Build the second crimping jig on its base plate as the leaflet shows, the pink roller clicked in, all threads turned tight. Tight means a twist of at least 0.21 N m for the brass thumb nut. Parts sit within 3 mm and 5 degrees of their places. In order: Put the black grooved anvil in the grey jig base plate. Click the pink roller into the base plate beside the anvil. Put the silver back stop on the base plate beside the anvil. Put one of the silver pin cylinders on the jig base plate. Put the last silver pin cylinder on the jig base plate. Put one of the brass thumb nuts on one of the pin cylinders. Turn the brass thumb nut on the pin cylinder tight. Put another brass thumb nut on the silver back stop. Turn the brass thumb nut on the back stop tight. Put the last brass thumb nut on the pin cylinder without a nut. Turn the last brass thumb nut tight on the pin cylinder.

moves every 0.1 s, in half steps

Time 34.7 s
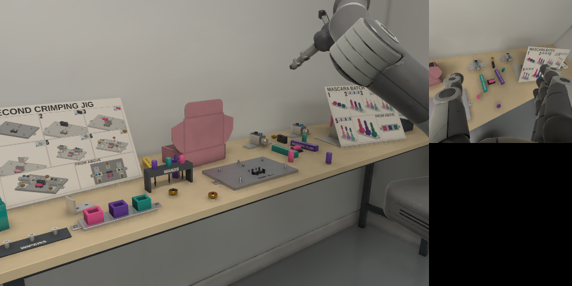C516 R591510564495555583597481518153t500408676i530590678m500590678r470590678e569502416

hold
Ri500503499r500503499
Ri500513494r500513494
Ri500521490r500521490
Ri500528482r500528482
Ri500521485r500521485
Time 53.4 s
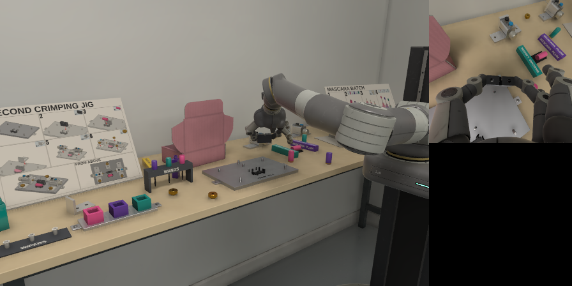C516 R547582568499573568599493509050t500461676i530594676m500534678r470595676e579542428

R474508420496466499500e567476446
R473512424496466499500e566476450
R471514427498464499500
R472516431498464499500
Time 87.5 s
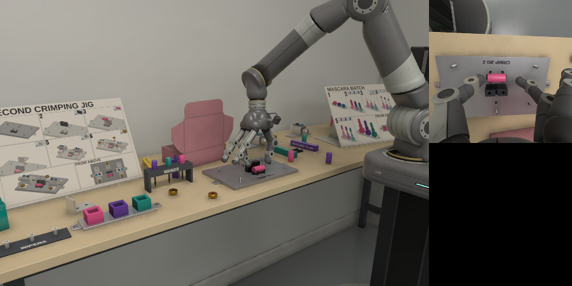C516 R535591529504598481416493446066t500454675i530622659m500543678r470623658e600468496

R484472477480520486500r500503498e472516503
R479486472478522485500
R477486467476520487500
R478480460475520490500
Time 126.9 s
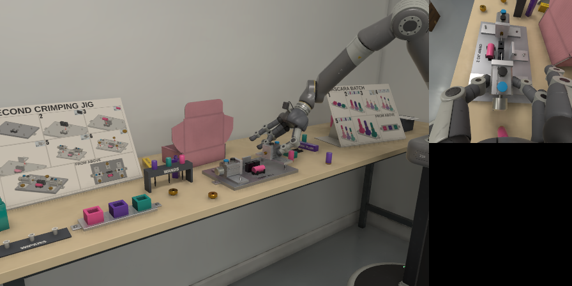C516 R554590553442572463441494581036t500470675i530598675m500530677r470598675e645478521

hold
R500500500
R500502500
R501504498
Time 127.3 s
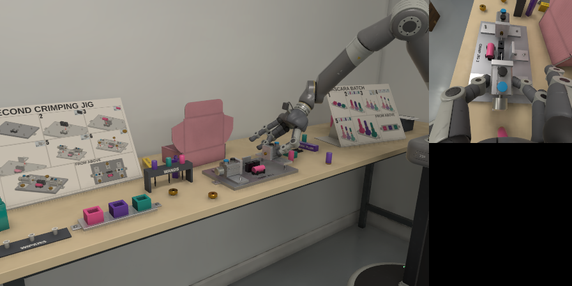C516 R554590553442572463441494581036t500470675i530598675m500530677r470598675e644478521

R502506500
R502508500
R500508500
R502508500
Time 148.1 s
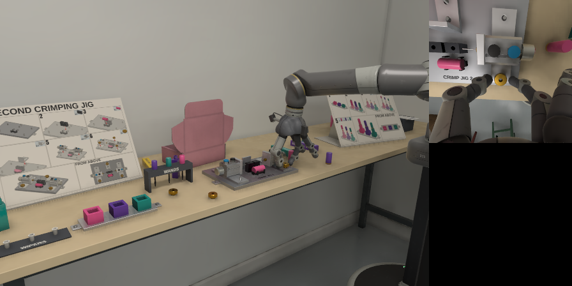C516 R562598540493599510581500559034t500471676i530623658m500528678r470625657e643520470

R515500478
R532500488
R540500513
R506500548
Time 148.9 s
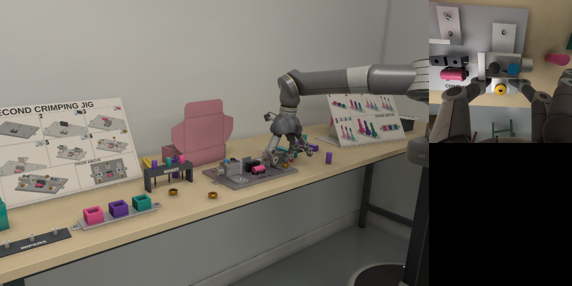C516 R557598543493599510581500559035t500469676i530623658m500528678r470625657e638521474

R535500425t500501499
R565500465m500492499
R566500525m500488498
R518500570m500496499
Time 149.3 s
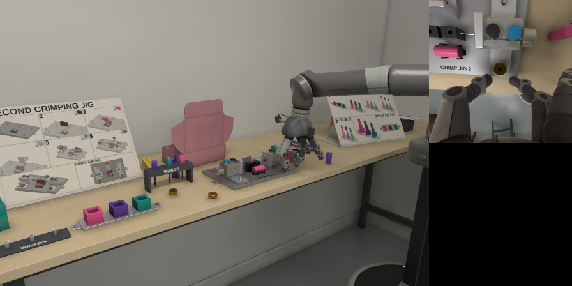C516 R568598537492599510581500559034t500471676i530623658m500528678r470625657e648519466

R463500575m500499500
R433500537m500501500e444522541
R437502479t500509499
R482500430t500504500
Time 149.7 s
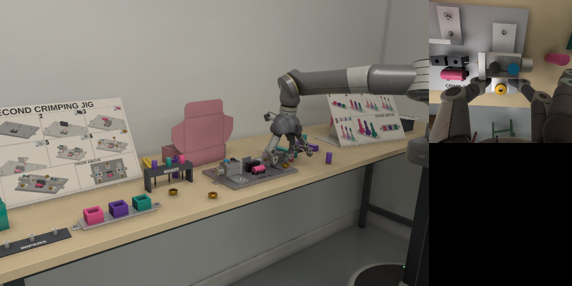C516 R557598543493599510581500559035t500469676i530623658m500527678r470625657e638521474

R535500425t500501500
R565500465
R566500523m500488498
R520500569m500496499e479490522
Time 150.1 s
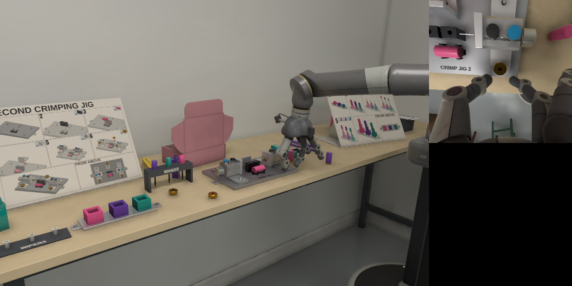C516 R568598537492599510581500559035t500470676i530623658m500528678r470625657e648518467

R463500575m500499500
R433502537t500505499
R435504481t500509498
R482500430t500504499m500501500
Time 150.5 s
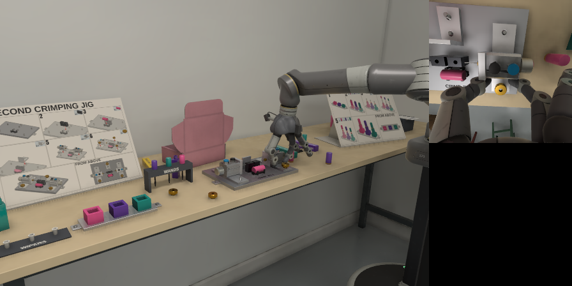C516 R557598543493599509581500559035t500469676i530623658m500527678r470625657e638521474

R536500423
R567498464e557490455
R566500523m500489498
R518502570m500496499
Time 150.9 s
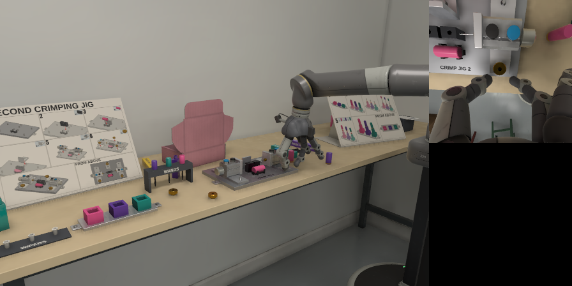C516 R568598537492599510581500559035t500471675i530623658m500528678r470625657e648519466

R463500573m500499500
R435500537
R435504481t500509499
R482500430t500503500
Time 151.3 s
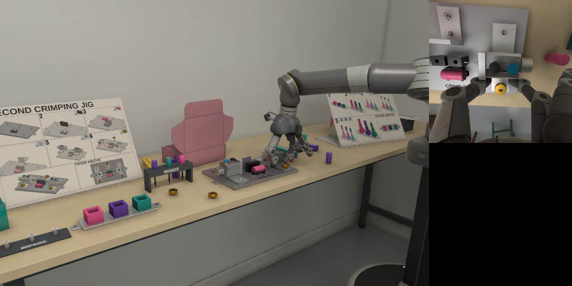C516 R558598545493599509581500559035t500469676i530623658m500527678r470625657e638520474

R536500423e554508445
R567500464
R566500523m500489498
R518500570m500497499
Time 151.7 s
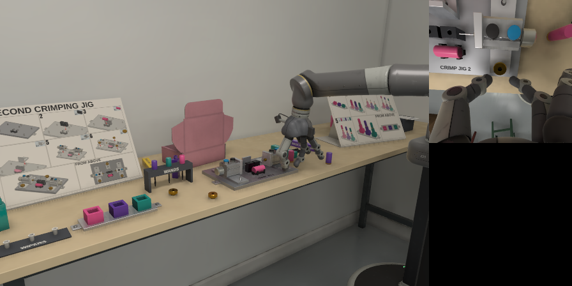C516 R566598535492599511581500559035t500471676i530623658m500529678r470625657e648519466

R463500575m500499500
R432502540
R435506481t500508498
R482500430t500503499e518520473
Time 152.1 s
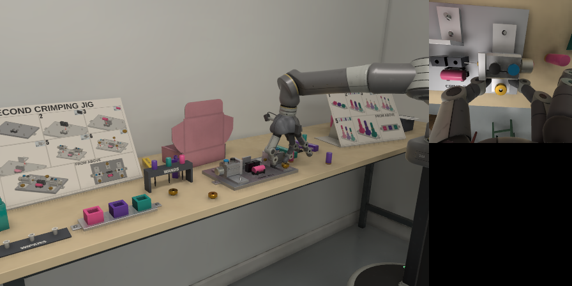C516 R557598543493599509581500559035t500469676i530623658m500527678r470625657e638520474

R536500423e554508445
R567502463e555490455
R567500520m500489497e529480484
R520500569m500497499
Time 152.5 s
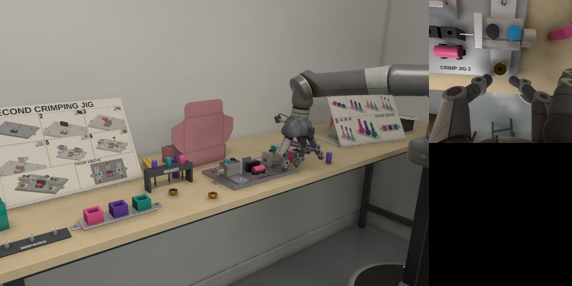C516 R566598535492599510581500559035t500470676i530623658m500529678r470625657e648519466

R463500575
R433502537
R435506481t500508499
R482500430t500503500
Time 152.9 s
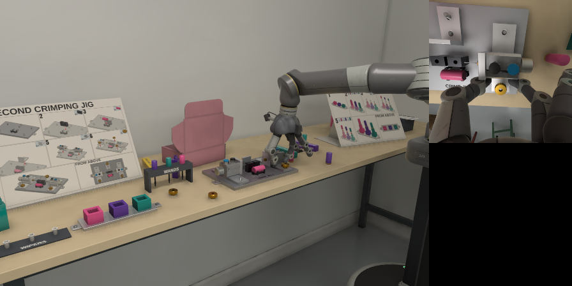C516 R557598543493599509581500559034t500469676i530623658m500527678r470625657e638520474

R534500421e551508448
R547500459
R535500510500498500500m500489498
R514500532500488500500m500497500
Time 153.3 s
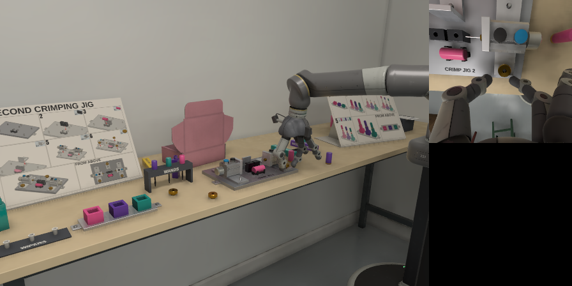C516 R564598535492599511581500559035t500470676i530623658m500529678r470625657e646520467

R497498521498478500500
R488496509500474500500
R486498512500476500500
R492498508500486500500
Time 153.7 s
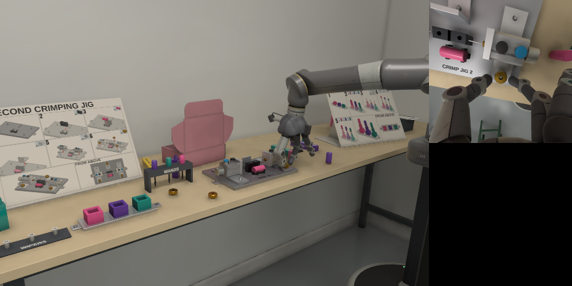C516 R563598539491599509570500571034t500470676i530623658m500527678r470625657e644515471

hold
hold
hold
R500502502t500504500m500496500
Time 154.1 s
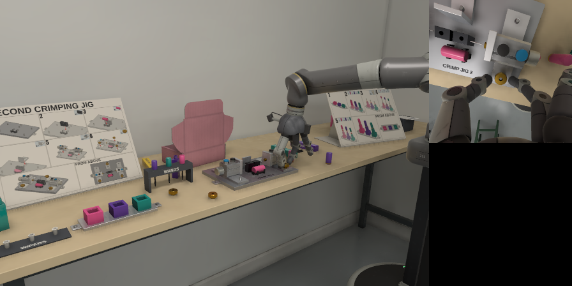C516 R562597540490599508567500574034t500470676i530623658m500527678r470625657e644514472

Rt500505500m500495500
R500504500t500505500m500495500
Rt500505500m500495500
R500502500t500505500m500499500
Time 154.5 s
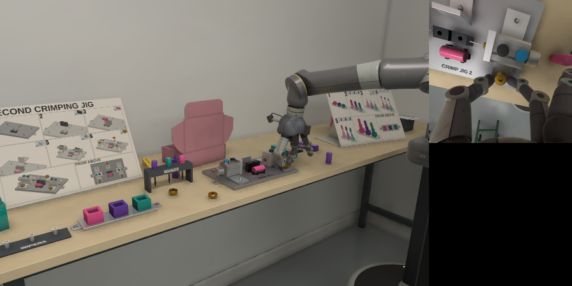C516 R562598540490599508567500574025t500475676i530623658m500523679r470625657e644515472

R500502500500502498500t500508497i500501499m500487495r500499501
R500504500500514498500t500523490i500498502m500463482r500495505
R500502500500528500500t500537480i500494505m500445464r500493506
R500500500500536500500t500541476i500491507m500442458r500492506
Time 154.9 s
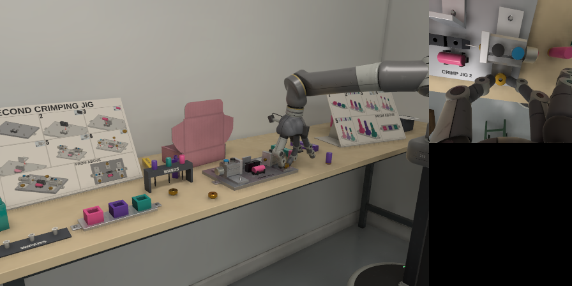C516 R562598540492599509575500566021t500477675i530621661m500521677r470621660e643517471

R500502500500538500500i500491507m500442458r500490507
R498500500502536500500i500493505r500493505
R499500502502536500500t500539478i500497502r500497502
R498504507500538500500t500535480m500443459r500501500e490534494
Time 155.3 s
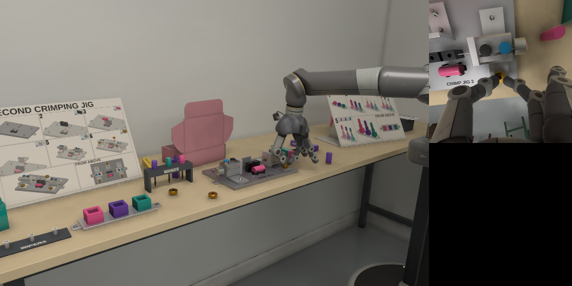C516 R563597539495599511592500540007t500486672i530607671m500515675r470606672e642522469

R495512503500538500500t500531482i500501499m500449462
R495512503500536500500m500448462
R495512503500534500500r500499500
R495512503500522500500r500497502
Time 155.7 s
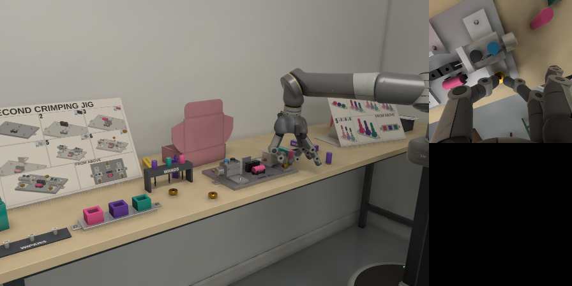C516 R563597539498599512599500516007t500486672i530603673m500515675r470607671e640527469

R497512505i500504497r500496502
R497512505502504500500r500495503
Rr500497501
Rr500497502
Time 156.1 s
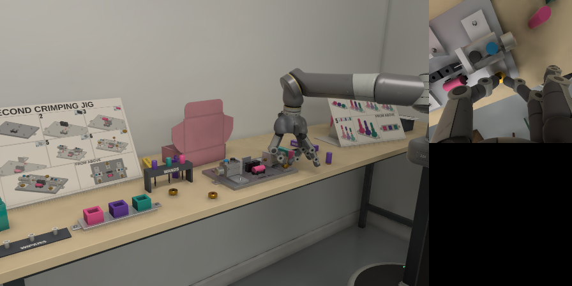C516 R563597539498599512599500515007t500486672i530602674m500515675r470603673e640528469

R498502500500500500500
Rr500496502
Rr500499500
hold
R500500500500500500500r500499500
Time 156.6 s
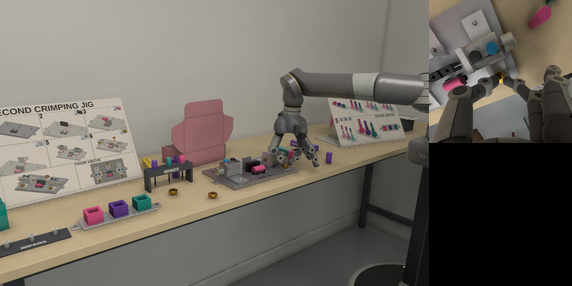C516 R563597539498599512599500515006t500485672i530602674m500515676r470600674e640527469

hold
Rr500496501
hold
Ri500506497r500497501
R496504501t500527485m500454468r500502499
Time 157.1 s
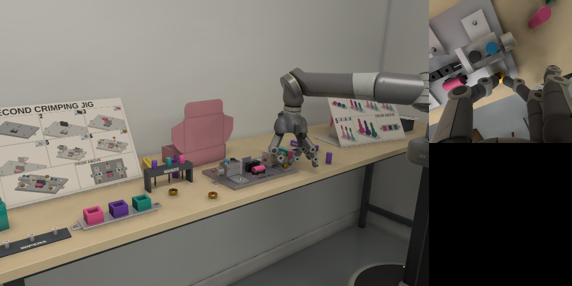C516 R563597539498599511599500515006t500485672i530602674m500514676r470596675e641527469

R497510503502502500500t500510495i500512492m500476487r500513493
R495512505502504500500t500491502i500516488m500504500r500525485
Rt500485504i500513490m500513502r500521487
Rt500482505i500507494m500515503r500515489
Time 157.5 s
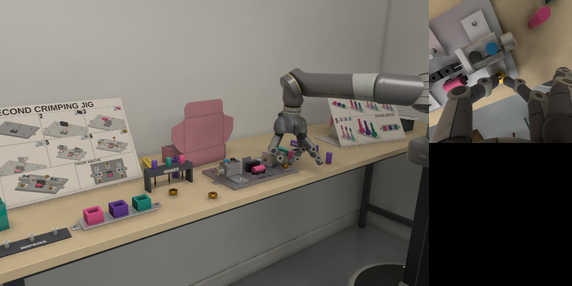C516 R563597539498599512599500514009t500485671i530616665m500517675r470616664e640528469

Rt500480506i500505496m500516504r500509493
R499512502500500500500t500479505i500504497m500507501
Rt500491502i500505496m500501500
R502498500t500501500i500505496m500497500
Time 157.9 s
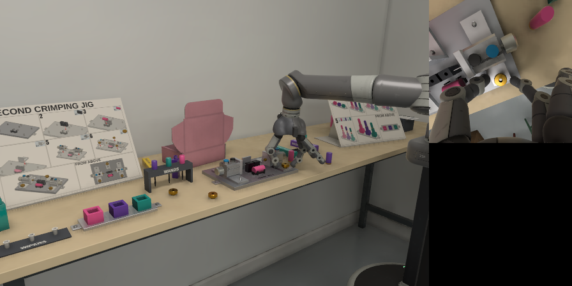C516 R562599540498599512599500514043t500465677i530619662m500530678r470625657e640529469

Rt500505499i500505495m500497500
hold
R500498500t500504499i500504496
R500500502500490500500
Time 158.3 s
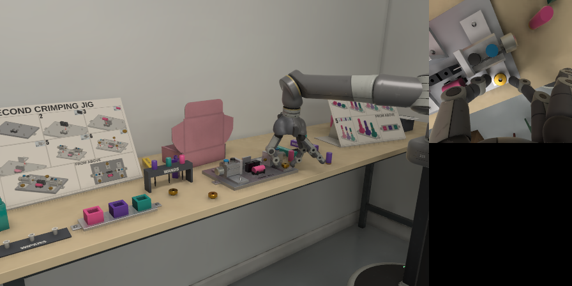C516 R562598540498599512599500514036t500469676i530620661m500528678r470625657e640529469

R499502504500476500500
R499504502500468500500
R499502502500466500500
R500500500500464500500i500505496
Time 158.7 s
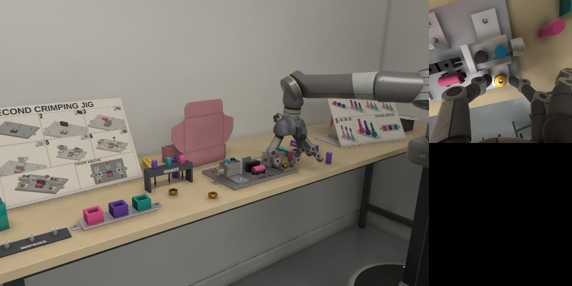C516 R562599540496599511594500535034t500470676i530621660m500528678r470625657e641525470

R502500501500464500500
R500500500500464500500
R500500500500464500500i500501499
R500500500500474500500
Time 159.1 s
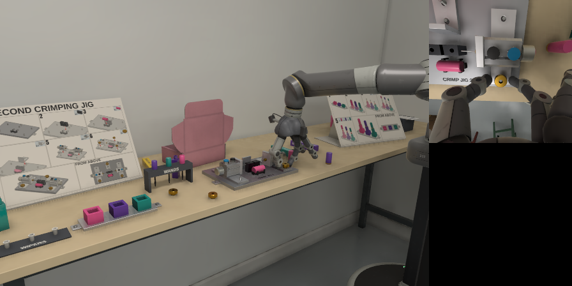C516 R562599540493599510580500560034t500470676i530625657m500528678r470625657e642519471

hold
hold
R502498500t500501500m500498500
R504494499500500500500t500505500m500494500
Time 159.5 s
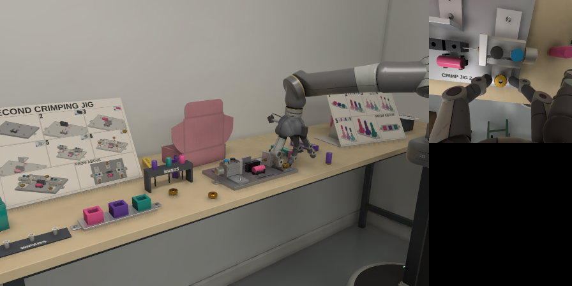C516 R562599540492599509577500564034t500470676i530625657m500528678r470625657e643517471

R503492497
Rt500505500m500494500
R502502500t500505500m500494500
Rt500505500m500499499
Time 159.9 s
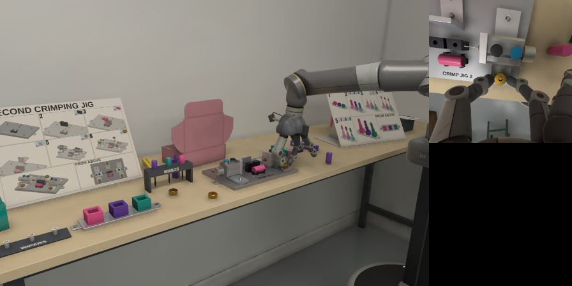C516 R563598540492599509577500564025t500475676i530625657m500522679r470625657e643517471

R500504500t500508497i500498501m500486495r500499501
Rt500524490i500495504m500463481r500496503
R500502500500504500500t500537480i500493506m500445463r500493506
R500502500500516500500t500540476i500492506m500441456r500492506e496522493
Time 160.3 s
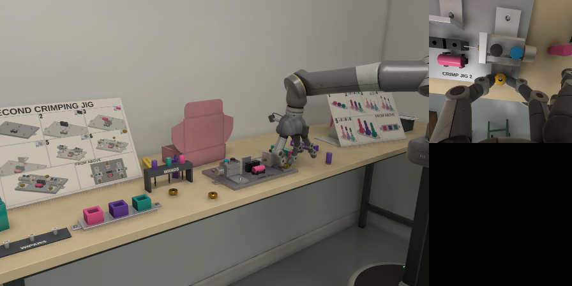C516 R563598540492599509578500563020t500477675i530621660m500520678r470621660e643517471

R500502500502528500500t500540477i500492506m500441457r500492506
R500504500502534500500i500492506r500492506
R497512495500536500500t500531482i500492505m500449462r500492505
R497512495498536500500t500532482i500492505r500492505
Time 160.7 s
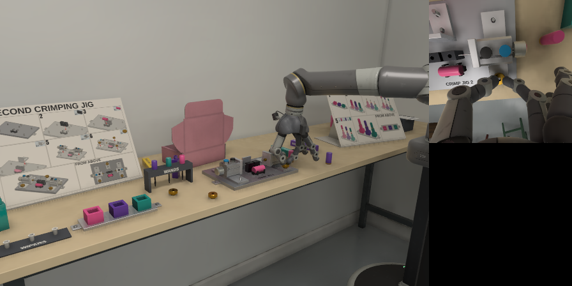C516 R563597540494599512590500543006t500485672i530612667m500514675r470612667e642523469

R497512497498538499500i500492505r500492505
R497512497498540499500i500492505r500492505
R497512497500538500500i500492505r500492505
R497512497500524500500i500491504r500492504
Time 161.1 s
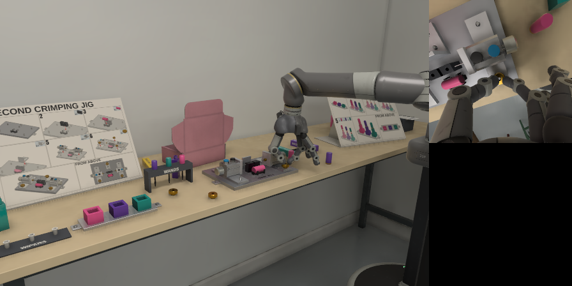C516 R563597540498599513598500518006t500485672i530602673m500514675r470602673e641527469

hold
R497512497498506500500
Ri500498501r500497501
Rt500531482
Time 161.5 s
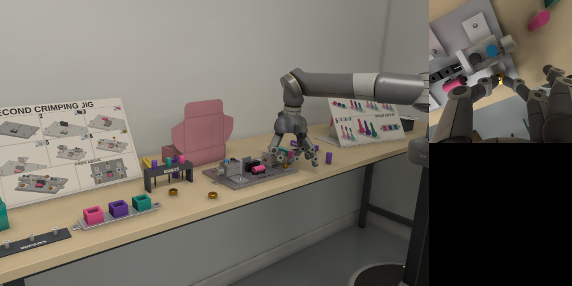C516 R563597540498599513599500516006t500485672i530595676m500514675r470595676e640527469

R497508497t500519490i500507497m500463477r500506497
R497504497t500495500i500520489m500495496r500520489
R497502497t500477503m500521502
Rt500473504i500520487m500526503r500519487
Rt500470504i500514489m500528503r500513490
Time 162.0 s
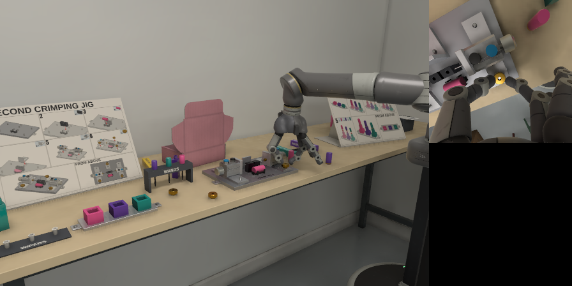C516 R563597540498599512599500514031t500472674i530615665m500526677r470615665e640527469

Rt500484502m500513501r500510492
Rt500496500m500503500
R500498500i500505496
R498468492t500503500
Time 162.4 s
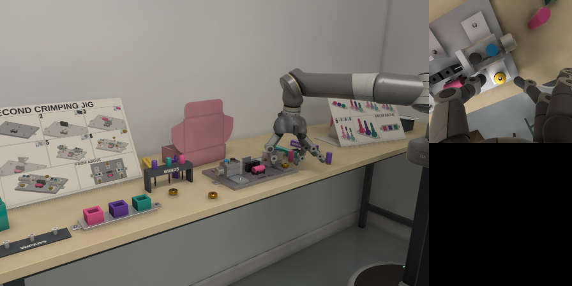C516 R562597540498599512599500514059t500457676i530621661m500539678r470625657e640528469

R495432481498496499500i500504496
R488422460493488498500i500501499
R477438442489482499500
R480464453491488498500
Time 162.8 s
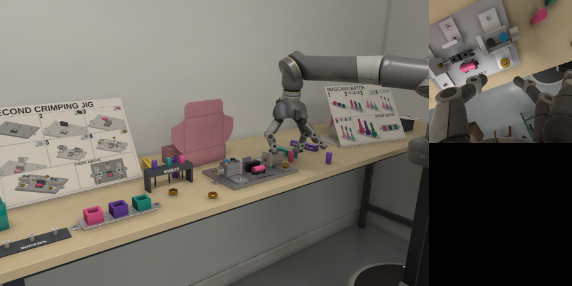C516 R560582531498600508598500522056t500460676i530625657m500538678r470625657e643517471

hold
hold
hold
hold
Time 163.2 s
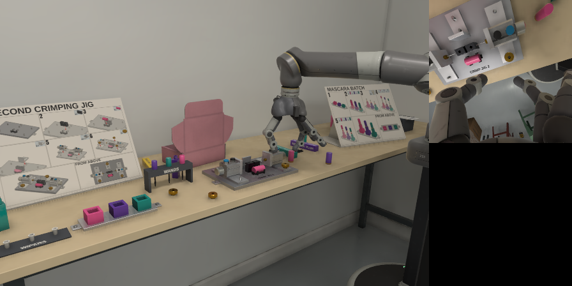C516 R559581529499600506597500523056t500460676i530625657m500538678r470625657e643515472

R500500500 B504500500
B513500500
R498502499500498500500 B524500500
R497502497 B534500500
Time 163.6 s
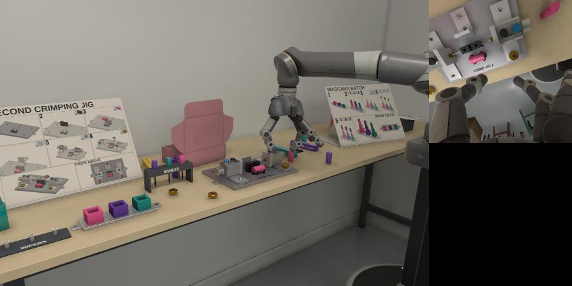C516 R556581527498600506597500523056t500460676i530625657m500538678r470625657e638515469

B543500501
B550500501
B556500501
B561500501
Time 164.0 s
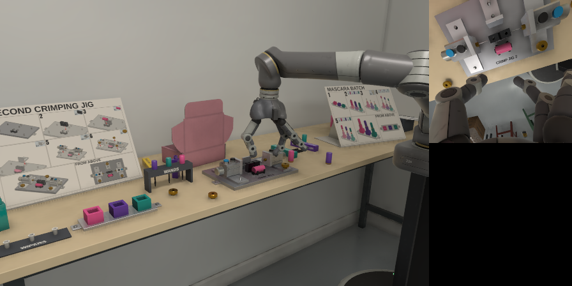C516 R537581513499600506597500524056t500460676i530625657m500538678r470625657e621515457

B565500501
B566500500
B565500500
B562500501
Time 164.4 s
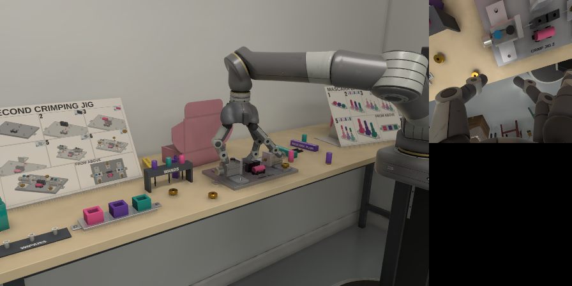C516 R516581498499600506597500524056t500460676i530625657m500538678r470625657e598515440

B559500501
B553500501
B545500500
B536500500
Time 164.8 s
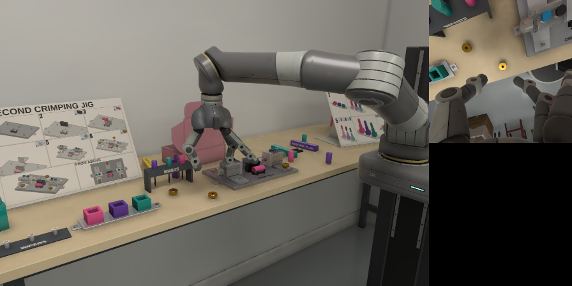C516 R493581482499600506597500524056t500460676i530625657m500538678r470625657e578515426

B527500500
B518500500
hold
hold
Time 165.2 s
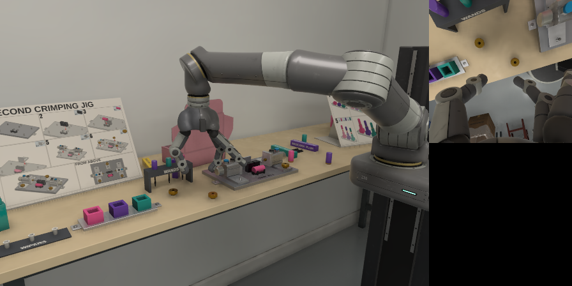C516 R487581477499600506597500524056t500460676i530625657m500538678r470625657e571515421

hold
hold
hold
R472506521498496500500
